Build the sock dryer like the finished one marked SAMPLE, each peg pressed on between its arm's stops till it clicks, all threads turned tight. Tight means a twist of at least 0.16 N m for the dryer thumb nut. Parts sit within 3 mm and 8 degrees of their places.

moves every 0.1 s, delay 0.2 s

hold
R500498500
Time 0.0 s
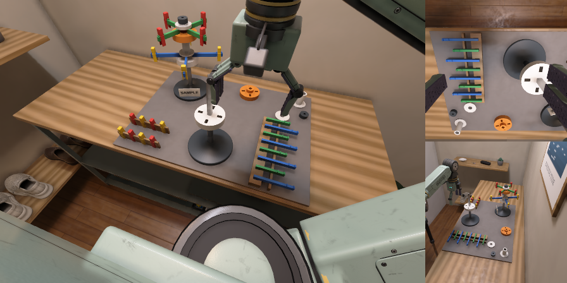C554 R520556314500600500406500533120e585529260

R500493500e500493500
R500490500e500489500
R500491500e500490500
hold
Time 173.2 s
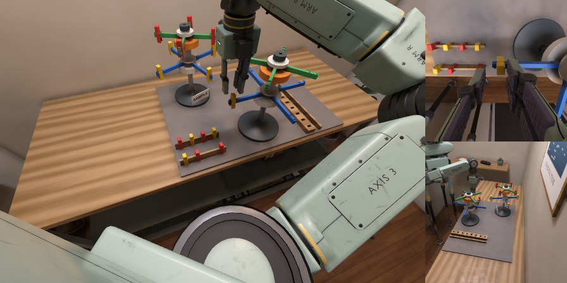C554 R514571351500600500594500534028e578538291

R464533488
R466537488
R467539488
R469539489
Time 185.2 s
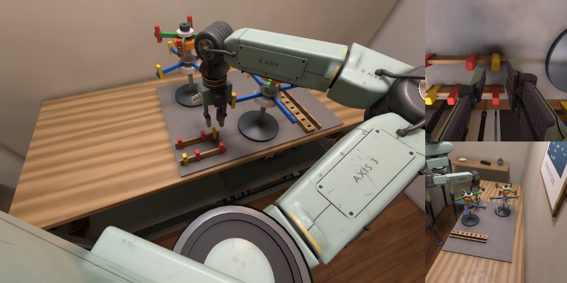C554 R504605348500600500594500534028e577542295

R500517500
R501511500
hold
hold
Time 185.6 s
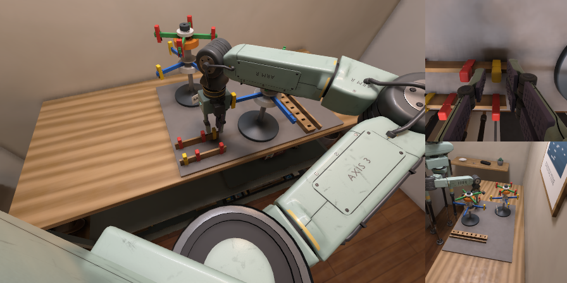C554 R503613349500600500594500535028e577546297

hold
R500500500500500500472
hold
hold
hold
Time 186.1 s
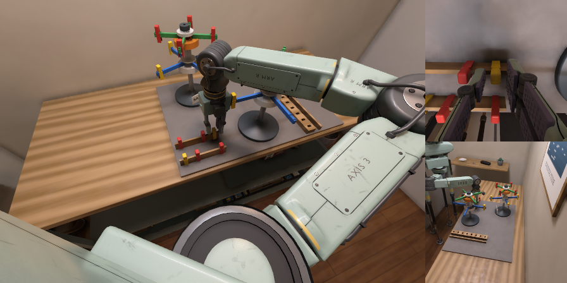C554 R503614349500600500594500535025e578547297

hold
hold
hold
hold
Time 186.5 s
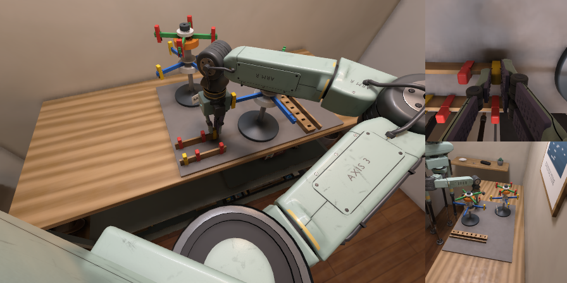C554 R503614349500600500594500535013e578547297

hold
hold
R500489500
R500477499
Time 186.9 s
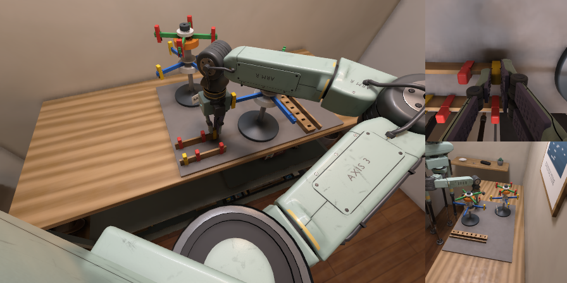C554 R503614349500600500594500535012e578547297

R501467499500499500500
R502463497500496500500
R506458492500489500500
R511453486500481499500
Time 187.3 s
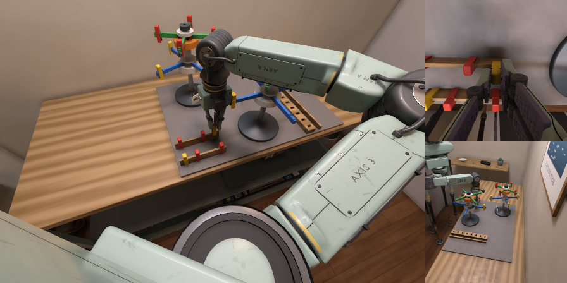C554 R504606348500600500594500535012e577543295

R515451482500476499500
R517450480499472500500
R518450479499470500500
R520450478499469500500
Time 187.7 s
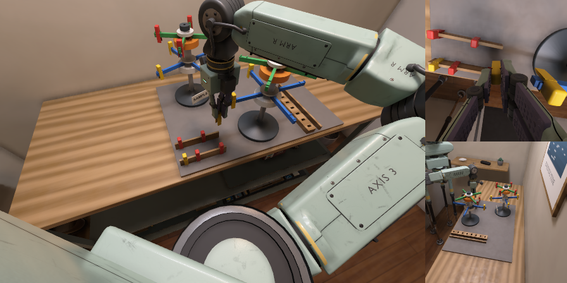C554 R508585343500600501580499559012e580537287

R526455478499469499500e509498481
R534461478499467499500e511496472
R544474480499467499500e514495461
R551487483499467500500e514496453
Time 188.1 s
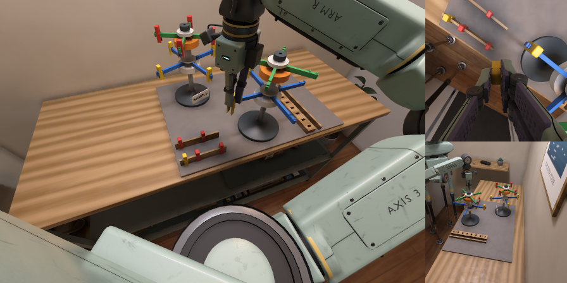C554 R518565334500600501548499588012e584537278

R557498490499468500500e513498451
R557506497500468500500e509500457
R555512508500469499500e505500470
R550515516500471499500e505507487
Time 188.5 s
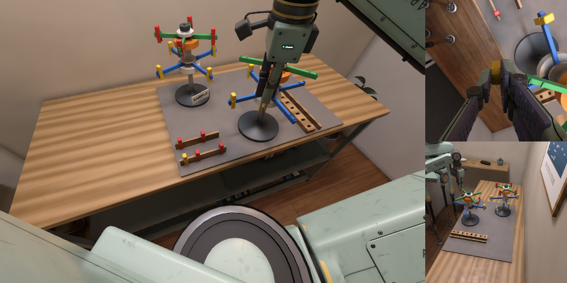C554 R538561328499600500504500600012e589536260

R536518516500478499500e504507496
R523519512500486499500e502503495
R510513505e500499495
R503505502501498499500e500500498
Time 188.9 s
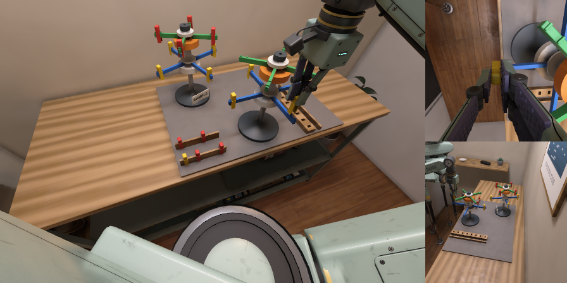C554 R556567333499600499469501595012e590538255

Re500499499
hold
hold
R499504500
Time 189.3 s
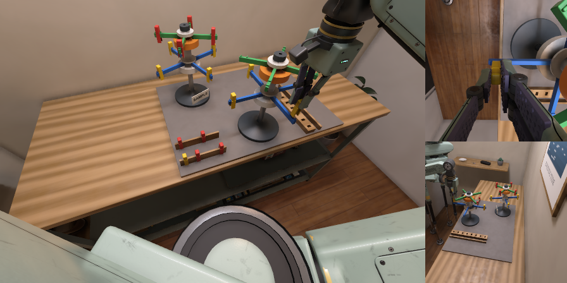C554 R558569334500600500466500594012e590538255

R499508500502500501500
R499510499503500501500
R500510499503500501500
hold
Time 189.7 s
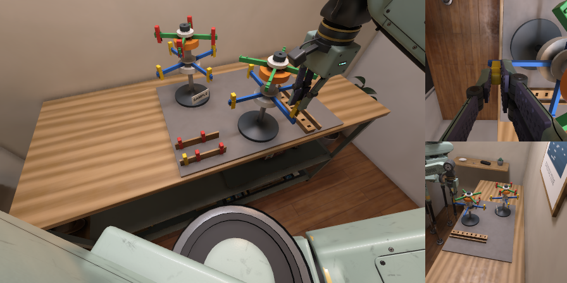C554 R557571334500600501466499594012e591539254

hold
R500500500
hold
R500501500
R501505499503500501500
R501509498505500502500
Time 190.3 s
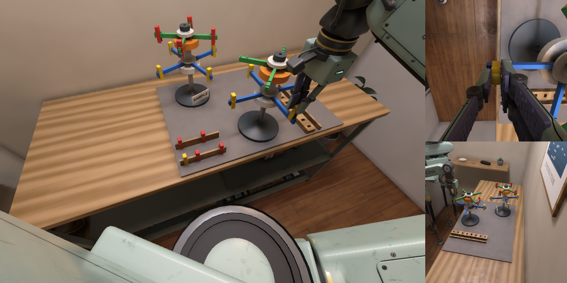C554 R557574333499600503466497594012e592541252

R501511498506500502500
R501511498505500502500
R500510499504500502500
R500509499503500501500
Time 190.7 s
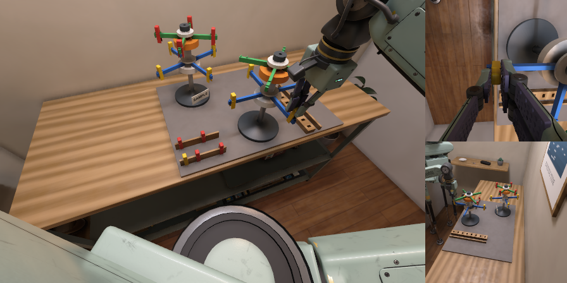C554 R558577333497599510466490593012e594546248

R500509499502500501500
R500508499
R500507500501500501500
R501506500
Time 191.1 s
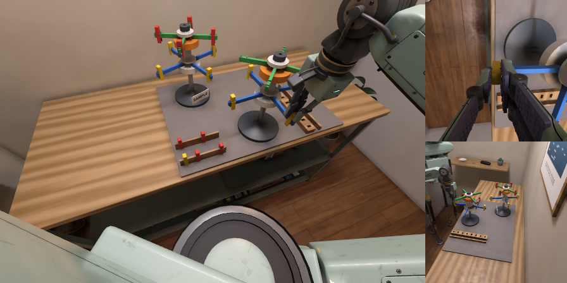C554 R558580332495599514466486593012e595549246

R501506500
hold
R500505500
R500504500
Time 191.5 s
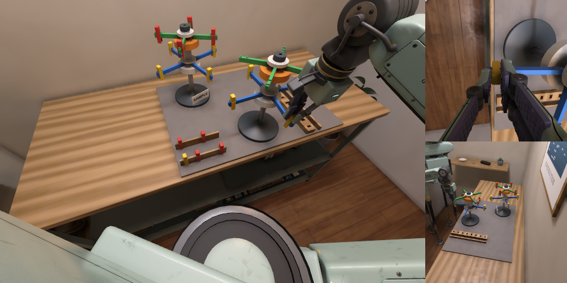C554 R558582332494599515466484593012e595551245

hold
hold
R500498502495500498500
R499494503490500496500
R499491504488500495500
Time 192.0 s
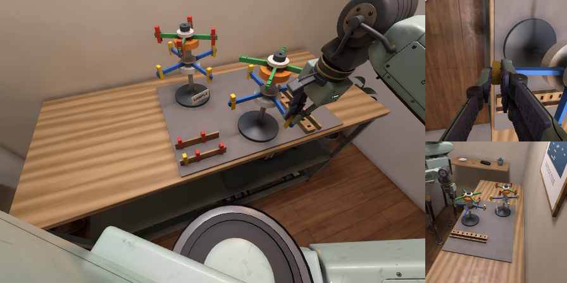C554 R558582332495599515466484593012e595550246

R499491503490500496516
R500494502
hold
hold
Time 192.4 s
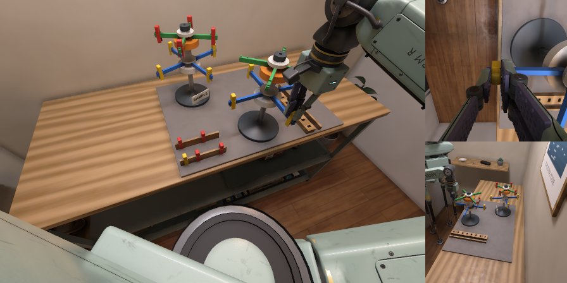C554 R558579333500600501466499594014e593543253

hold
hold
R500490500
R497480498500502500500
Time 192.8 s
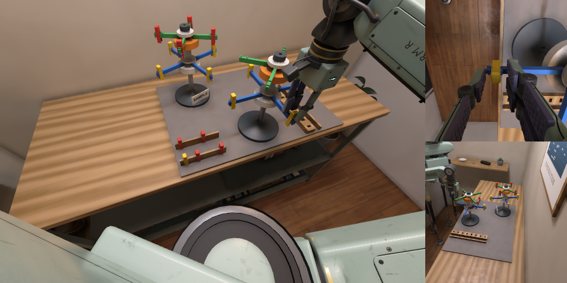C554 R558579334500600500466500594028e592543254

R483477492500509500500
R468482484500517500500
R457489478500524500500
R453497475500527500500
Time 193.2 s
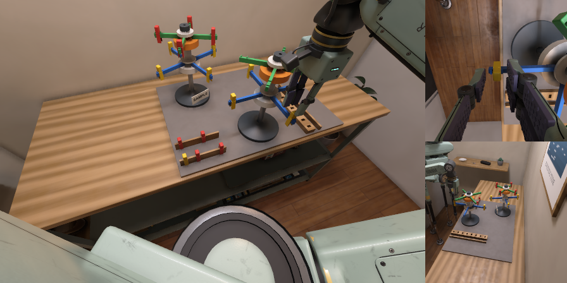C554 R551571330500600500477500597028e590536253

R450501475500528501500e492484496
R449503476500529501500e495492506
R448508480499530501500e499501520
R448513485499530501500e498505532
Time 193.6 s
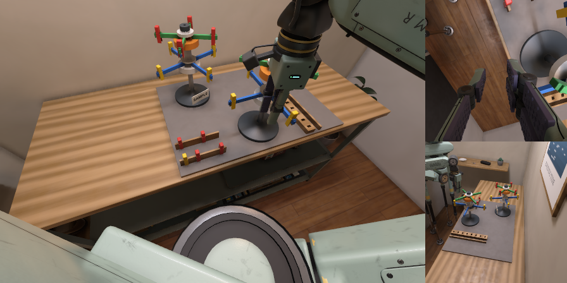C554 R532570321501600501515499599028e586529252

R449519492500530501500e497508542
R450523497500529501500e494509548
R451527501500529501500e490511554
R453531504500528501500e485515558
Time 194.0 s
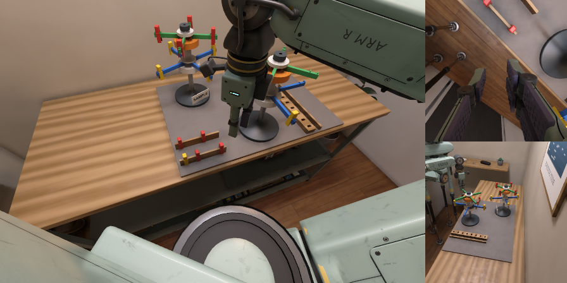C554 R514576317501600500550499587028e585530262

R453532506500528501500e482518560
R454532507500528501500e478522560
R456531506500527501500e474516552
R460531505500524501500e473514544
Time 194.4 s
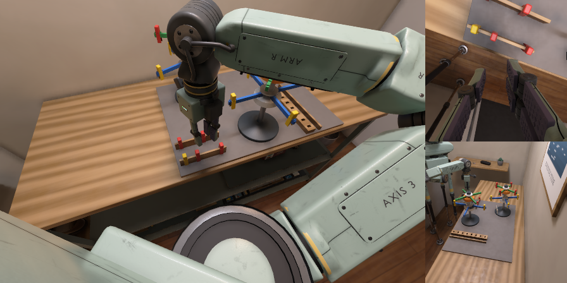C554 R494588319501600500579500561028e580535285

R472529504501517500500e481517533
R486525503501509500500e491516519
R496515501
hold
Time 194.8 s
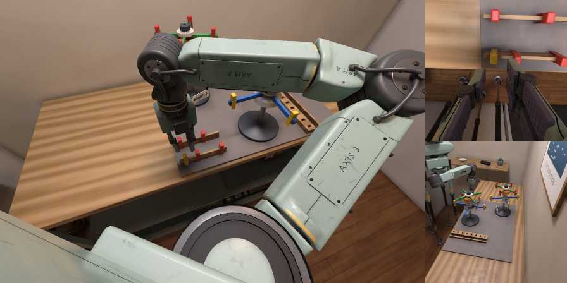C554 R481600321501600499593499536028e570541304

hold
hold
hold
R499509501
R499518502500501501500
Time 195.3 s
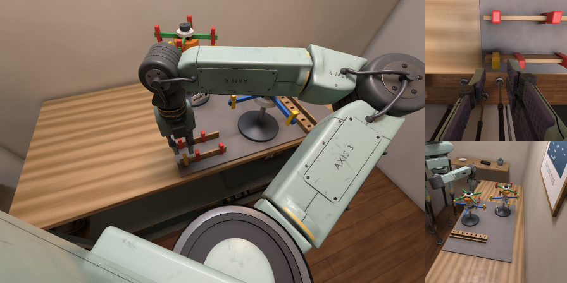C554 R480603321500600500594500534028e569544306

R499524502
R500522501500501500500
R500518500
R500511500
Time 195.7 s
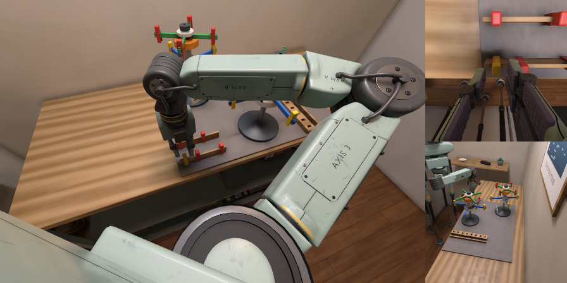C554 R480608321500600500594500533028e569546307

R500505500
hold
R500500500
R500500500500500500472
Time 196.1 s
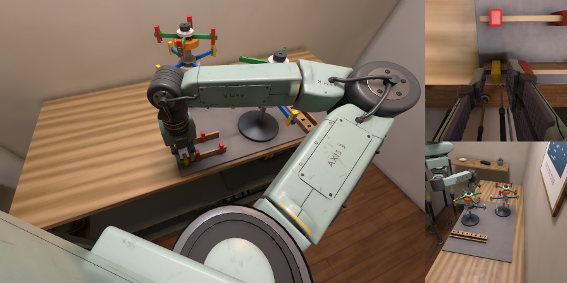C554 R480614321500600500594500533028e569548308

hold
hold
hold
hold
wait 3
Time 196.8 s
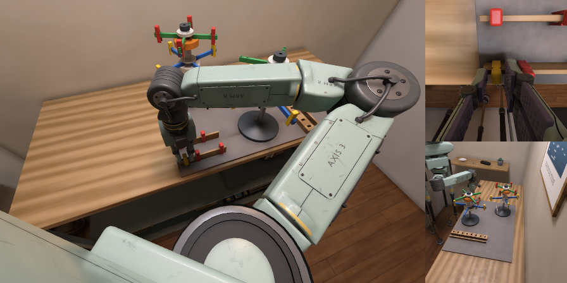C554 R480614321500600500594500533019e569548308

hold
hold
hold
hold
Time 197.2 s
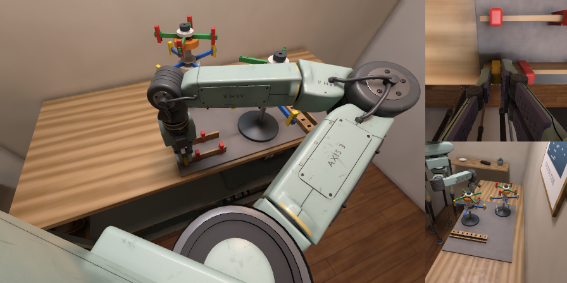C554 R480614321500600500594500533012e569548308

hold
hold
R500490500
R501479500
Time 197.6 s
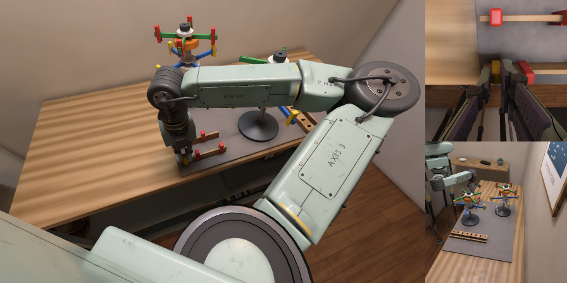C554 R480614321500600500594500533012e569548308

R503470500
R506467501
R517466503e512494484
R529467504e521500476
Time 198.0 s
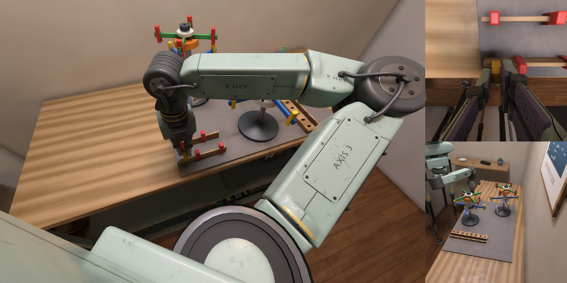C554 R480605321500600500594500533012e569545306

R540468506
R544470506
R546470507
R547470507
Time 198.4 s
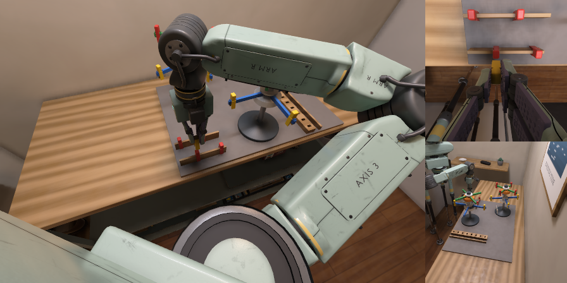C554 R493591323499600500594501533012e576543297

R546470507e516490462
R547470507e513487461
R547470506e509483461
R546470506e506485464
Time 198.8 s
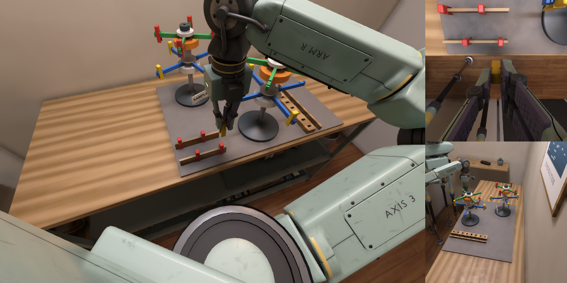C554 R512579326499600500594501533012e585544282

R546470507e504489472
R546470507e502488474
R546472508e499485476
R547474510e499489483
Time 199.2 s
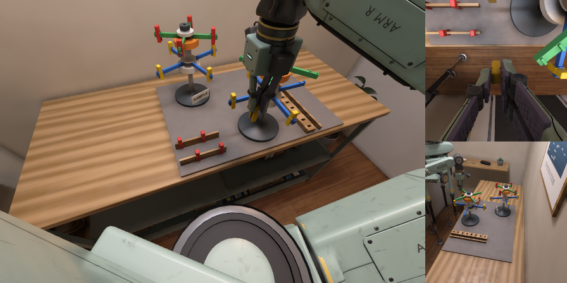C554 R531566328499600500594501533012e588538268

R549478513e500498493
R550483517500499500500e498494494
R550490521e495489496
R549494523
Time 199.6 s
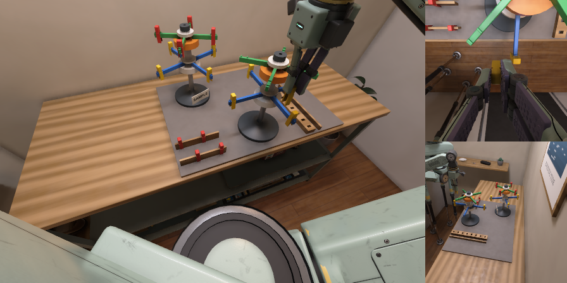C554 R550556333499600500594501533012e588534261

R550498526
R548501529
R544504533
R537508538501500498500
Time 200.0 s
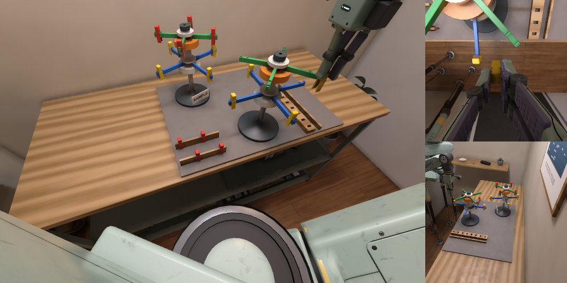C554 R570553342498600499594502534012e587533262

R522515544
R505521548
R488525549
R480525545
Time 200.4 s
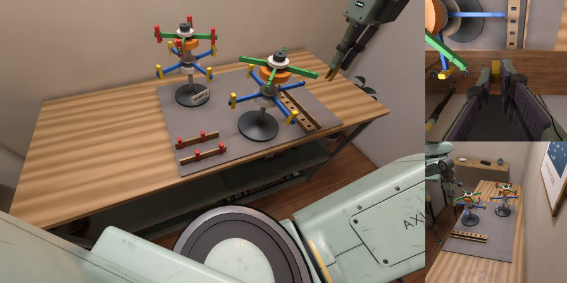C554 R583557357499600499594501534012e584534274

R481524533
R488522519
R494515509
hold
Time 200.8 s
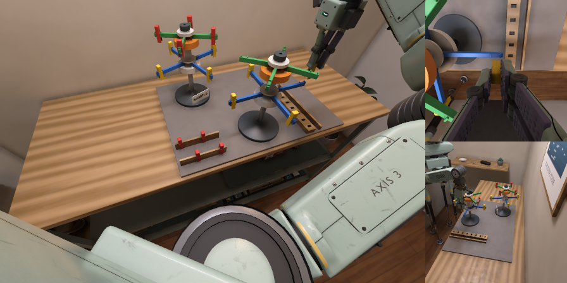C554 R577568373500600499594500534012e580539289

hold
hold
R500504500500500501500
R501509500499499502500
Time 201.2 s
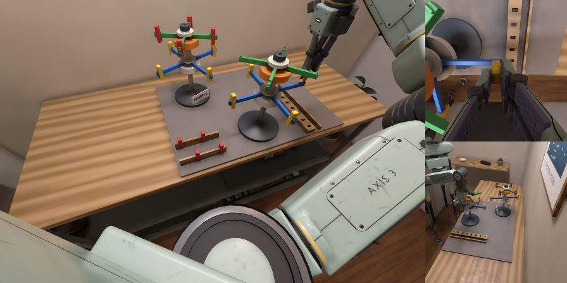C554 R576569374500600500594500534012e580540289

R501512500499499503500
R501511500499500503500
R500506500
R500502500
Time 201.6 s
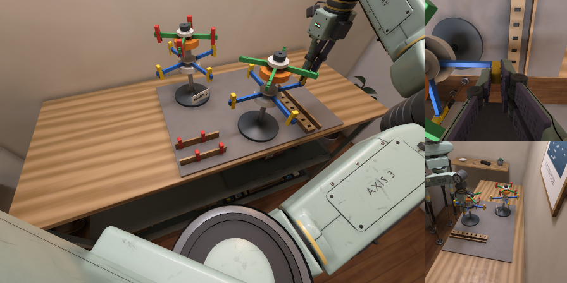C554 R577573374497600499594503535012e580542289

hold
hold
R501504501499500503500
R502509501498500505500
R502512501497500506500
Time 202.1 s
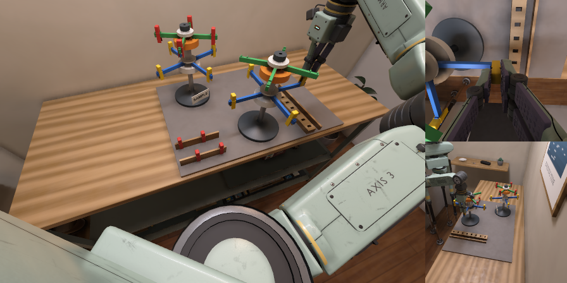C554 R577574374496600499594504534012e581543289

R502512501498500505500e500504502
R501510500499500504500
R501509500499500503500e500498499
R501509500499500502500
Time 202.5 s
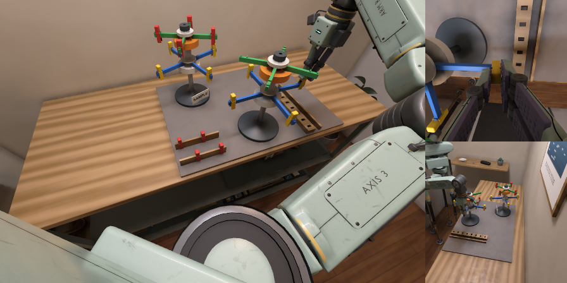C554 R577578374489599496593512534012e581545291

R501508500
R500507500500500501500
R500506500
R500506501
